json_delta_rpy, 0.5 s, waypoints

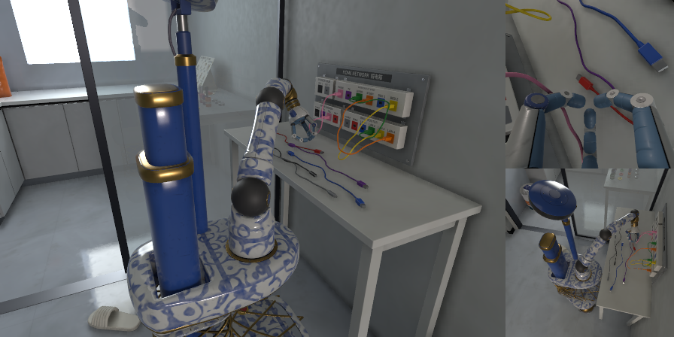R 466 312 45, 20 -58 -79, -26 75 -61, 15, tips 0 -16 132, 13 8 133, -13 8 132. Base. Camera -255 -726 443, 37 84 -39, 91 -41 -1

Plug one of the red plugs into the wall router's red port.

{"arm": {"position": {"x": 7.3, "y": -31.7, "z": -33.0}, "rotation": {"roll": -0.1, "pitch": -0.1, "yaw": 1.7}, "grip": 0.12, "thumb": {"thumb_x": 0.0, "thumb_y": -1.7, "thumb_z": 0.0}, "index": {"index_x": 1.4, "index_y": 0.7, "index_z": 0.1}, "middle": {"middle_x": -2.4, "middle_y": 0.6, "middle_z": 0.5}}, "base": {"forward": -0.1, "left": 0.0, "turn_left": 0.0}}
